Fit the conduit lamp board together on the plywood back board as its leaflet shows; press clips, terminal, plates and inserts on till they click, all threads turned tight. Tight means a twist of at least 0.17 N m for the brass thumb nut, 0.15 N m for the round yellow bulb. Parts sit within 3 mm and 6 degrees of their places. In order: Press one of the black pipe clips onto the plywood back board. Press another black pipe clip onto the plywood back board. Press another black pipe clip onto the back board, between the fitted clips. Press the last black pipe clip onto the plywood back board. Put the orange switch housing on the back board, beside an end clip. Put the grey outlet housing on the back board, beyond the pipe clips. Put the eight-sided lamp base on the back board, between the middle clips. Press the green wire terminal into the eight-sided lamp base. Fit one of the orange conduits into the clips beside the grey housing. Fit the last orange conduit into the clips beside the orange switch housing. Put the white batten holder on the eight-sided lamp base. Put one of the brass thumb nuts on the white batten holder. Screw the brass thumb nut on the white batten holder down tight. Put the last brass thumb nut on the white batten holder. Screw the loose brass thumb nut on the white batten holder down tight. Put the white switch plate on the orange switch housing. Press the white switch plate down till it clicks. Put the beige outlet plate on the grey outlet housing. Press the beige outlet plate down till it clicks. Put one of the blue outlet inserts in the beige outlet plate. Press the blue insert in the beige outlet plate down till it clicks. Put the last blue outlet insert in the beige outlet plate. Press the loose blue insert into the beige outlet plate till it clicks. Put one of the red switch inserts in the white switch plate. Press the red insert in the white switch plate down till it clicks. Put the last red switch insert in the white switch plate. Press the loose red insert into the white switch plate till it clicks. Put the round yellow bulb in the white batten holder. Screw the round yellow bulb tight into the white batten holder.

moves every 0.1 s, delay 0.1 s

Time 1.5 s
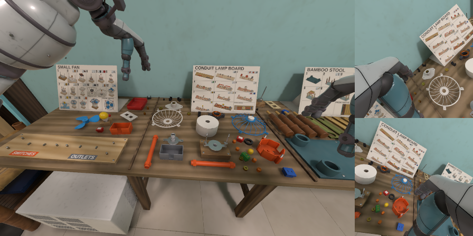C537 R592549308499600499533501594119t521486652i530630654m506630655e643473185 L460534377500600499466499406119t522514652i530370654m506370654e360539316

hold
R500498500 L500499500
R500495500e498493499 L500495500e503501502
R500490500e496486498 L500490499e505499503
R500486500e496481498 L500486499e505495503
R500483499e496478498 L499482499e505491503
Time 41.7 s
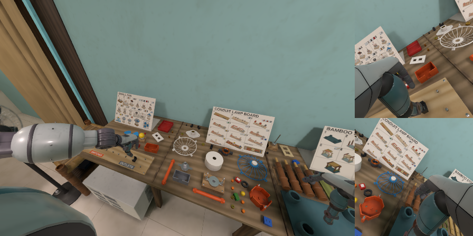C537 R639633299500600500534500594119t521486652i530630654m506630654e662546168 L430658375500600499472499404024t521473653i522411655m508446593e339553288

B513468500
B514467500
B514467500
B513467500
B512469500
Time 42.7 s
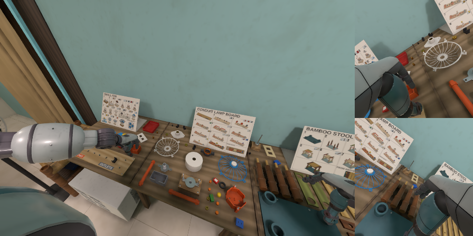C537 R638633299499600500534500594119t521486652i530630654m506630654e660546167 L429658375499600499472499404024t521473653i522411655m508446593e337554288

hold
hold
hold
hold
hold
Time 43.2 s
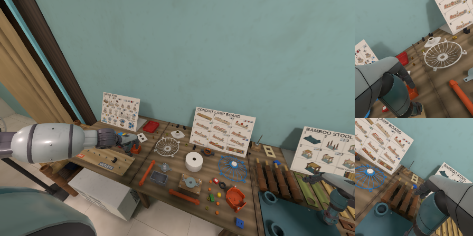C537 R638633299500600500534500594119t521486652i530630654m506630654e661546168 L430658375500600499472499404024t521473653i522411655m508446593e338554288

Lt500502500i500496500m500500502
Lt500512502i500485502m500501516
Lt500526502i504476502m499482544
Lt500533499i508469499m499444556
Lt500527497i510475497m500427541
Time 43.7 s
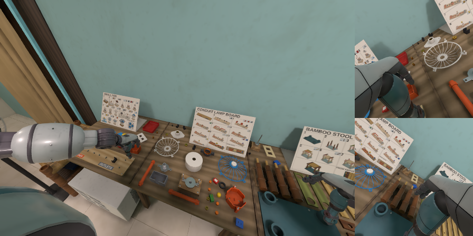C537 R638633299500600500534500594119t521486652i530630654m506630654e661546168 L430658375500600499472499404056t521492656i524391657m507439626e338554288

Lt500516497m502443516
Li504494498
Lm501491499
Li501501501m501500500
L505499507500501500500t500497501i500502500m500505500
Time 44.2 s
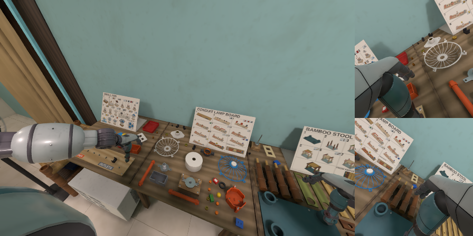C537 R638633299500600500534500594119t521486652i530630654m506630654e661546167 L430658375500600499472499404119t521513652i533374655m509370654e338553288

L511498516501503501500t500493501i500505500m500509500
L517499523501504501500t500492501i500504500m500505500
L521499529501505501500i500504500m500505500
L525500532501505501500t500498500i500501500m501500500
L529500536502506501500t500491502i500504501m500505500
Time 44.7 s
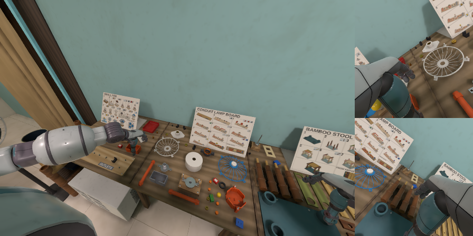C537 R638633299500600500534500594119t521486652i530630654m506630654e661546168 L438658386498600500465500406105t521505653i533380655m509379655e342578287

L532500539502507501500t500498500i500500499m500502500
L533500540502507502500t500497500i500501500
L532500540502507502500t500486501i500506501m500507500
L531500540502507501500t500502500i500501500m500500499
L531499541503507501500m500499500
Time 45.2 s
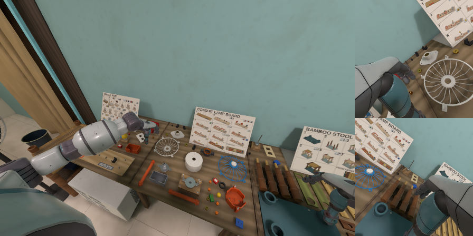C537 R638633299500600500534500594119t521486652i530630654m506630654e661546168 L457658409496600503452500412088t521494655i533385656m509385654e365605305

L532500541503507502500t500509498
L532500540502507502500t500503499
L532500540502506501500
L531500540502506501500
L531501540502507502500
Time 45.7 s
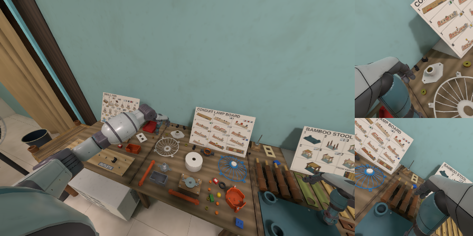C537 R638633299500600500534500594119t521486652i530630654m506630654e661546168 L473657430494600505442501419099t521502653i533382655m509382655e383611319

L531501540502507502500
L531501541502507502500
L531501540502507502500
L530504538502506501500
L526509533502505501500
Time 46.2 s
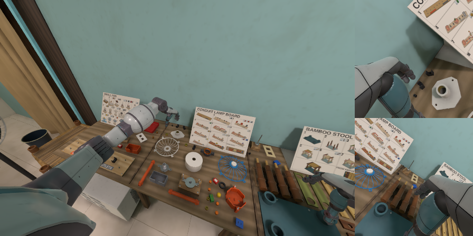C537 R638633299500600500534500594119t521486652i530630654m506630654e661546168 L492658454491599508430500429099t521502653i533382655m509382655e415608338

L514517520502504501500
L504520508502502501500
L497515501
hold
hold
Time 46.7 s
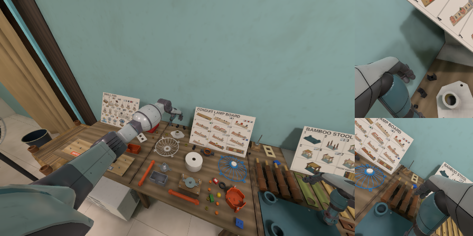C537 R638633299500600500534500594119t521486652i530630654m506630654e661546167 L496664460490599510427500432099t521502653i533382655m509382655e423608341

L500501499500500500500
L500504500
L499513501500501500500
L498522501
L498526502500501500500
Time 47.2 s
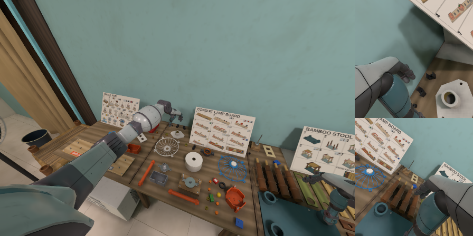C537 R638633299500600500534500594119t521486652i530630654m506630654e661546168 L496670460490599510426500432099t521502653i533382655m509382655e424609341

L499524502
L499519501
L500516500
L501514500
L500513500m500499500
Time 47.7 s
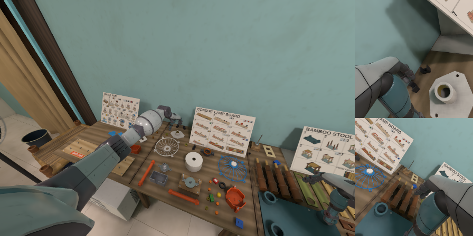C537 R638633299500600500534500594119t521486652i530630654m506630654e661546168 L496679460491599511426500433099t521502653i533382655m509382655e428612340

L499508500
hold
L500500500
Le499496502
hold
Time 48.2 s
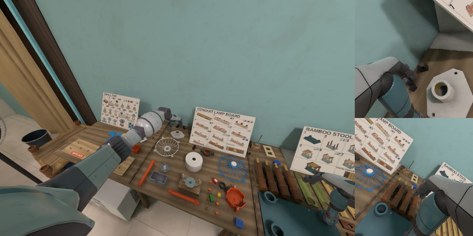C537 R638633299500600500534500594119t521486652i530630654m506630654e661546168 L496682460491599511426500433100t521502653i533382655m509382655e429612339

hold
L498501499
L496500497
L494499496
L492500494
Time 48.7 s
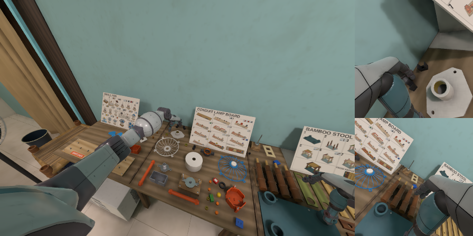C537 R638633299500600500534500594119t521486652i530630654m506630654e661546168 L494682460490599511426500433100t521502653i533382655m509382655e427612339

L492500494
L491501494
L492499494
L492500494
L495498497
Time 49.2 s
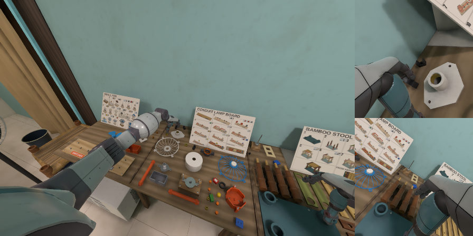C537 R638633299500600500534500594119t521486652i530630654m506630654e661546168 L490682456490599511426500433100t521502653i533382655m509382655e421614337

L498497500
hold
L501499500
hold
hold
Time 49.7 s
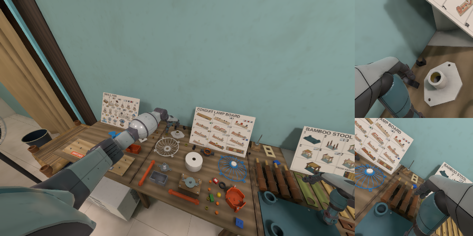C537 R638633299500600500534500594119t521486652i530630654m506630654e661546168 L489681456491599511426500433100t521502653i533382655m509382655e419614336

hold
hold
hold
L499500499
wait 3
L501489500
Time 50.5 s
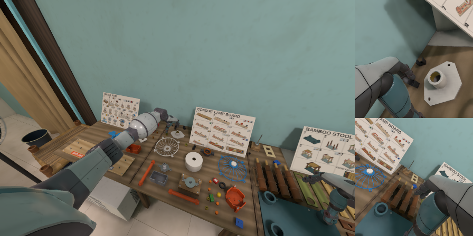C537 R638633299500600500534500594119t521486652i530630654m506630654e661546168 L489681456491599511426500433100t521502653i533382655m509382655e419614336

L501477500
L500468501
L499467500
L499470500
L500476500
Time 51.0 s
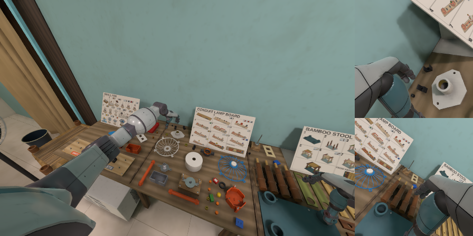C537 R638633299500600500534500594119t521486652i530630654m506630654e661546168 L489666456490599511426500433100t521502653i533382655m509382655e415610338

L500487500
L500495500
hold
hold
hold
Lt500501500i499498500m499507499
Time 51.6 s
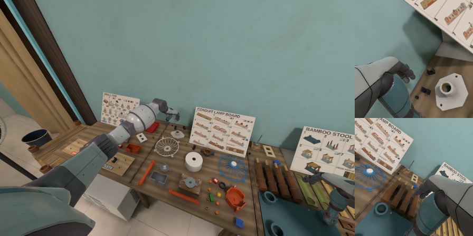C537 R638633299500600500534500594119t521486652i530630654m506630654e661546168 L489662456490599511426500433100t521502653i533382655m509382655e414608338

Lt500505500i495494500m498533490
Lt500509499i492491499m498557464
Lt500509498i492491498m500552446
Lt500506499i493495498m501528452
hold
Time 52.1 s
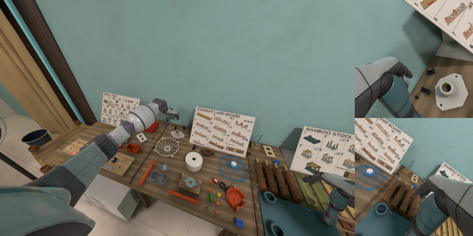C537 R638633299500600500534500594119t521486652i530630654m506630654e661546168 L489662456490599511426500433084t521512652i524371653m508445602e414608338

Lm501501491
hold
hold
L500500501500499500500i499508502
L500501501500497499500t500496501i499511502
L500501501500496499500t500493501i500513501
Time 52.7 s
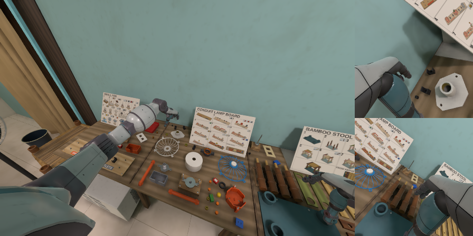C537 R638633299500600500534500594119t521486652i530630654m506630654e661546168 L489662456491599510427500432082t521513652i521375654m509446593e414609338

L501502501500496499500t500490501i500511500
L501501502500495499500t500490500i500510500
L500502502499495499500t500490500i500510500
L500502502499494498500t500490500i500511500
L501502502500494498500t500489500i500511500
